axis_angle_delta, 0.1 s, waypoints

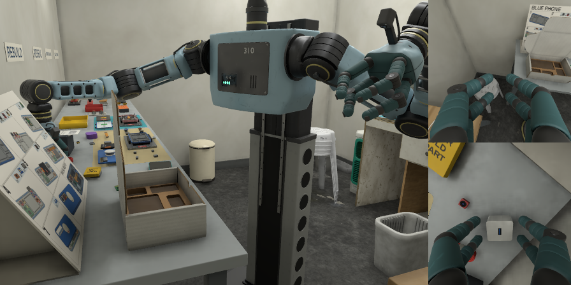R 562 -378 850, 0 0 -100, 99 14 0, 61, tips 19 -39 131, 19 39 131, -19 39 131, -19 -39 131. L 327 428 1095, 79 -22 -57, -27 -96 0, 20, tips 19 18 131, 19 -18 131, -19 -18 131, -19 18 131. Base. Camera 845 639 1166, -67 -69 -26, -72 70 0

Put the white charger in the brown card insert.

right position: 0.0 0.0 -0.1; rotation: -0.72 -0.33 0.61 0.4; gripper: 5.4; thumb: 0.0 0.6 0.0; index: 0.0 -0.6 0.0; middle: 0.0 -0.6 0.0; ring: 0.0 0.6 0.0
left position: 0.0 0.0 0.0; gripper: 2.0; thumb: 0.0 0.0 -0.1; index: 0.0 -0.1 0.0; middle: 0.0 -0.1 0.0; ring: 0.0 0.1 0.0
base: -0.1 0.0 0.0
